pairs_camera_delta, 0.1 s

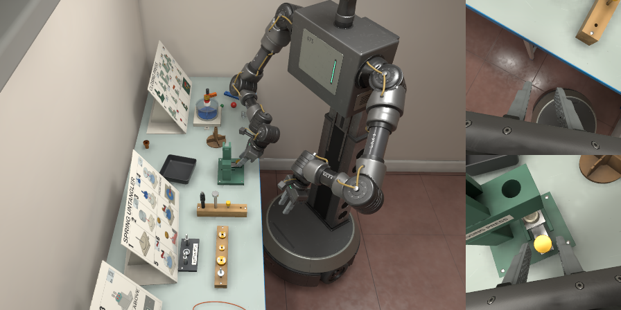R 35 23 1888, -52 52 68, 22 -69 69, 40. L 197 198 1657, -34 73 59, -27 -68 68, 36. Base. Camera 1404, 1 -71 -71

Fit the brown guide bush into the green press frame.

R: position x=+16 y=-14 z=-3 rotation rx=-6.6 ry=+1.4 rz=-3.7 | L: position x=+0 y=+0 z=+0
